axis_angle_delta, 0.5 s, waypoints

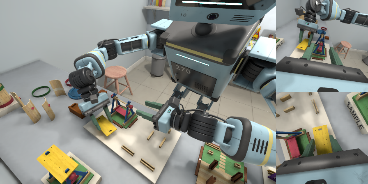R 625 -120 860, 1 50 -86, 100 -2 0, 49. L 510 -2 956, 13 -96 -24, -99 -13 0, 50. Base. Camera 784 217 1326, -57 -52 -64, -69 72 2

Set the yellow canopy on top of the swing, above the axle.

right position: -4.2 0.2 8.4; rotation: -0.04 0.07 -1.00 0.5; gripper: 3.9
left position: -0.1 0.0 0.0; rotation: 0.71 -0.59 0.38 0.7
base: 0.0 0.0 0.0
